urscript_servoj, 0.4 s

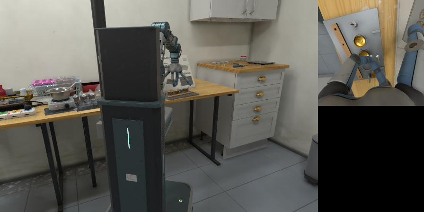R joints -8 16 20 99 0 60 4, 611 -37 74, 0 0 -100, 98 -22 0, 0, tips 0 -9 157, 118 0 143, 0 10 157, -121 0 141. Torso joints 450. Base. Camera -870 -289 391, 92 24 -31, 24 -97 -2
servoj([-0.1352, 0.2856, 0.3504, 1.7354, 0.0033, 1.0546, 0.0690])
rq_move(255)
set_thumb([0.000, -0.009, 0.157])
set_index([0.118, 0.000, 0.143])
set_middle([0.000, 0.010, 0.157])
set_ring([-0.121, 0.000, 0.141])
set_torso([0.450])
set_base([0.000, 0.000, 0.0000])

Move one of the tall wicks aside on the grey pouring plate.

servoj([-0.1447, 0.2409, 0.3539, 1.8029, 0.0042, 0.9849, -0.0914])
rq_move(254)
set_thumb([0.000, -0.008, 0.156])
set_index([0.119, 0.000, 0.142])
set_middle([0.000, 0.008, 0.156])
set_ring([-0.120, 0.000, 0.141])
set_base([0.000, 0.000, -0.0002])
